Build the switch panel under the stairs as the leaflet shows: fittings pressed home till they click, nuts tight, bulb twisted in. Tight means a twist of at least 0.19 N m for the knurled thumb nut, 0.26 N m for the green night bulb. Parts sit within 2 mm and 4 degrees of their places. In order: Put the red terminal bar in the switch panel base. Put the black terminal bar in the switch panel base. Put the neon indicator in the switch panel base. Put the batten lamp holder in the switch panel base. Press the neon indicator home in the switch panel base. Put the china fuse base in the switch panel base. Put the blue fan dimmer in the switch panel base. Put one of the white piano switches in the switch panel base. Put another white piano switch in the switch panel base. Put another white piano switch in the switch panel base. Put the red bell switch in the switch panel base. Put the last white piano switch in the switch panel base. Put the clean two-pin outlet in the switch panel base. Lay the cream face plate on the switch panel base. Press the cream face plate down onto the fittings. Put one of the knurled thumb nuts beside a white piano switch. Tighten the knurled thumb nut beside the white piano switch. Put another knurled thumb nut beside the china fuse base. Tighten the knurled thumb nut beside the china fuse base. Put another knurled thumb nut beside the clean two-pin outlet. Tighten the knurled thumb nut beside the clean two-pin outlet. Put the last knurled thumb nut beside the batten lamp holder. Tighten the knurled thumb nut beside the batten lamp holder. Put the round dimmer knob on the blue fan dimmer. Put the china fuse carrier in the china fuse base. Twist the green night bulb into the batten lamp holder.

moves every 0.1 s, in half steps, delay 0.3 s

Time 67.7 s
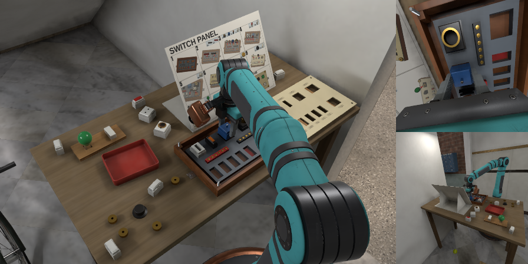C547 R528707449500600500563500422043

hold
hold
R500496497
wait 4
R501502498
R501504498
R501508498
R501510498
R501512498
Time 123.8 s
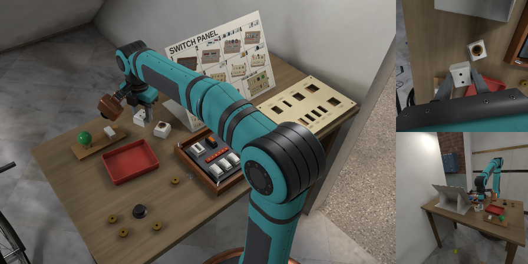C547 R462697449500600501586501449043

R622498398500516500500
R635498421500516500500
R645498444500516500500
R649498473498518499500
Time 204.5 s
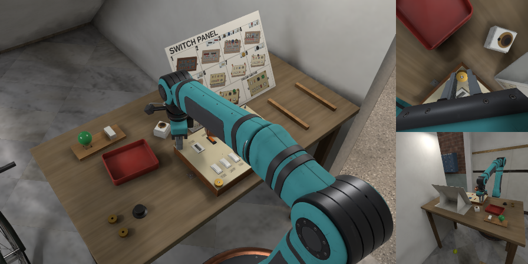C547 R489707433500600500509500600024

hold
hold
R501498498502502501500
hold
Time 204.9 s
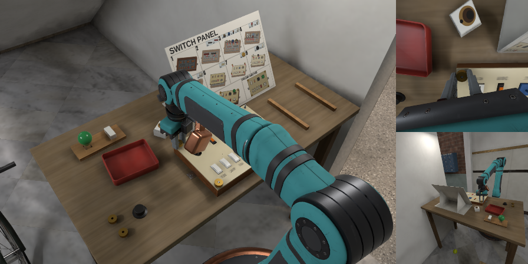C547 R489707433500600500569500572024

hold
R501498498500456500515
R501496498500410500510
R501496498500376500500
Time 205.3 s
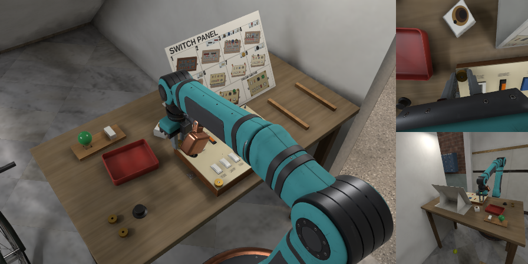C547 R489707433500600500571500571024

R501496498500368500500
R501498498500368500500
R501498498501368498500
R501498498501368498500
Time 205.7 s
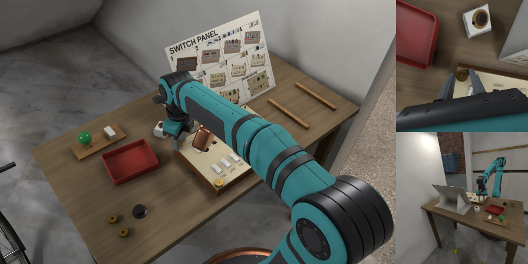C547 R489707433500600500526500597034

R501498498502368501500
R501498498500368500500
R501498498500366500500
R501498498502366501500
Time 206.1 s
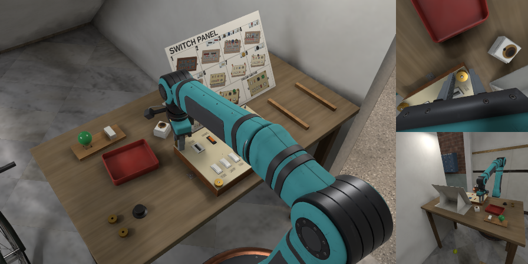C547 R489707433500600500448500585034

R501498498502368501500
R501498498502368501500
R501498498500376500500
R501498498500412500500
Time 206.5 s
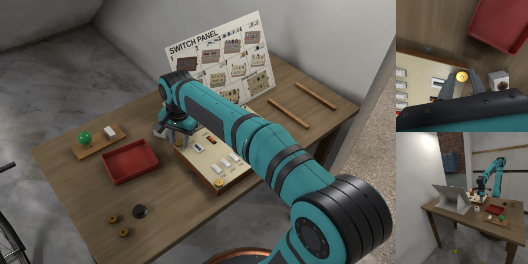C547 R489707433500600500402500520034

R501498498500462500481
R501498498502532501500
R501498498502586501500
R501498498500620500500
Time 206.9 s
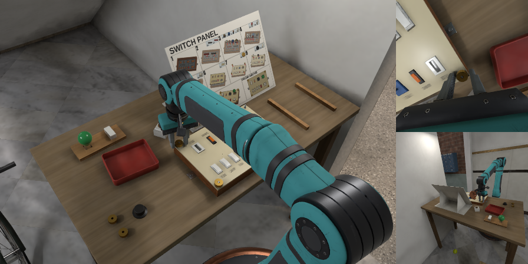C547 R489707433500600500411500455034

R501498498500632500500
R501498498500634500500
R501498498500634500500
R501498498500632500500
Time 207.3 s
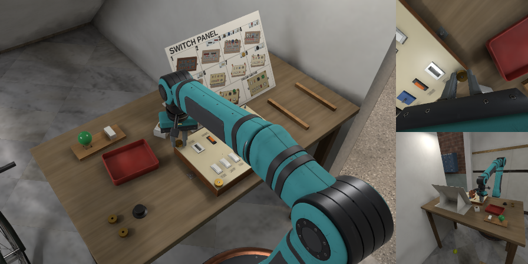C547 R489707433500600500400500493024

R501498498500632500500
R501498498500632500500
R501498498500632500500
R501498498500634500500
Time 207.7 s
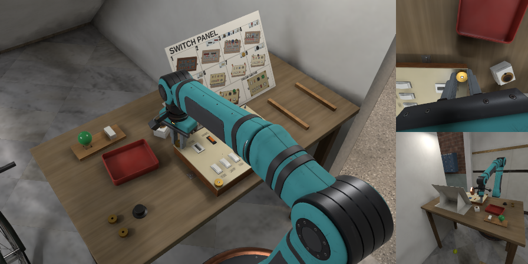C547 R489707433500600500434500575024

R501498498500634500500
R501498498500634500500
R501498498500624500500
R501498498500586500500
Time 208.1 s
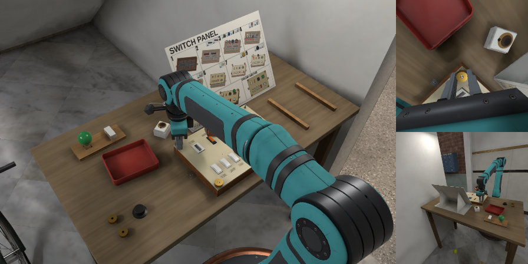C547 R489707433500600500510500600024

R501498498500544500500
hold
hold
hold
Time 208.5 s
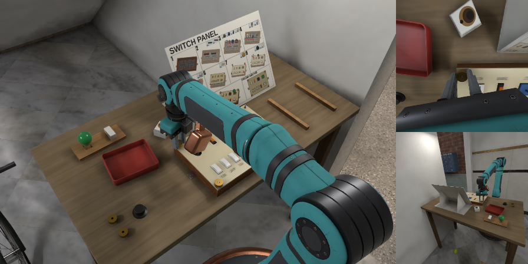C547 R489707433500600500567500575024

R501498498500454500515
R501498498500408500510
R501498498500376500500
R501498498500368500500
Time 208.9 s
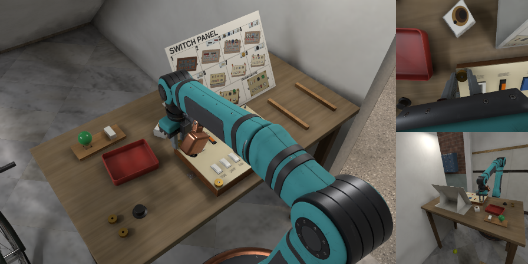C547 R489707433500600500570500571024

R501498498500366500500
R501498498500366500500
R501498498502366501500
R501498498502366501500
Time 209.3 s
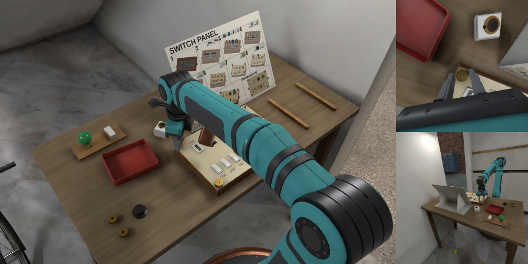C547 R489707433500600500505500600034

R501498498502366501500
R501498498500374500500
R501498498500412500500
R501498498500462500481
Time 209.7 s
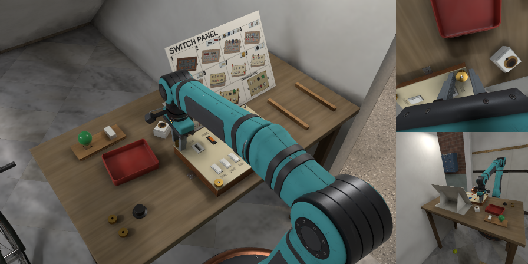C547 R489707433500600500430500572034

R501498498502526501500
R501498498502576501500
R501498498502608501500
R501498498500618500500
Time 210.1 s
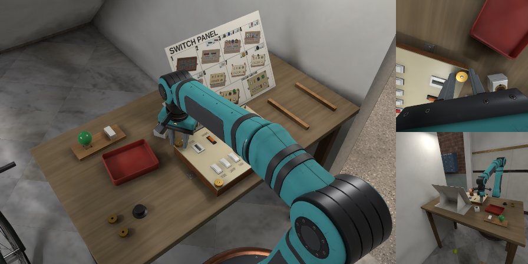C547 R489707433500600499405500532024

R501498498500620500500
R501498498498616499500
R501498498498592499500
R501498498500568500500
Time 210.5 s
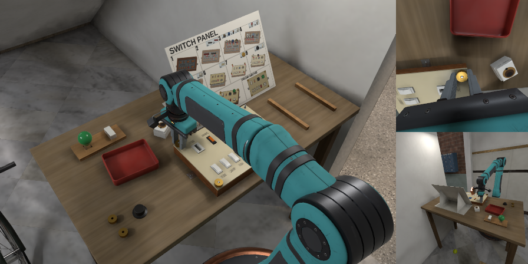C547 R489707433500600500442500581025

R501498498500548500500
R501498498500542500500
R501498498500540500500
R501498498500538500500
